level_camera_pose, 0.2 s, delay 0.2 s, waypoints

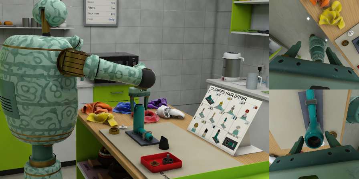R 37 484 1792, 0 100 -1, -87 0 -50, 73. L -342 360 2016, -1 100 -1, 85 0 -53, 86. Base. Camera 647, 1 21 98, 100 -3 0
R509621698500600499413500450073 L414590754499600499585500447086 B500500500

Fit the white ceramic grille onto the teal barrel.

R509609698500600499414500449073 L414590754501600500585499447086
